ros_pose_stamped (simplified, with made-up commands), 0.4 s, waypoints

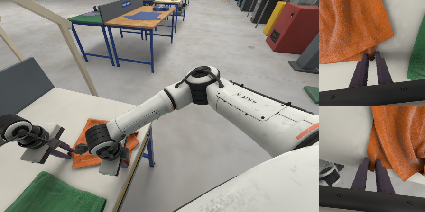R 389 12 815, 13 -8 -99, 86 -49 15, 18. L 527 226 815, 14 -8 -99, -84 52 -16, 18. Base. Head -24 46. Camera 142 -33 1362, 64 -29 -72, -41 -91 0
right_pose: {position: {x: 0.3894, y: 0.0117, z: 0.8150}, orientation: {x: 0.864, y: 0.498, z: 0.035, w: 0.069}}
right_gripper: {position: 0.0178}
left_pose: {position: {x: 0.5275, y: 0.2265, z: 0.8151}, orientation: {x: -0.487, y: 0.869, z: -0.069, w: 0.041}}
left_gripper: {position: 0.0177}
base: {forward: 0.0000, left: 0.0000, turn_left: 0.000}
head: {pan: -0.422, tilt: 0.798}

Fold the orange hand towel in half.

right_pose: {position: {x: 0.3954, y: 0.0077, z: 0.8131}, orientation: {x: 0.861, y: 0.494, z: 0.056, w: 0.109}}
right_gripper: {position: 0.0066}
left_pose: {position: {x: 0.5332, y: 0.2236, z: 0.8131}, orientation: {x: -0.485, y: 0.866, z: -0.108, w: 0.059}}
left_gripper: {position: 0.0066}
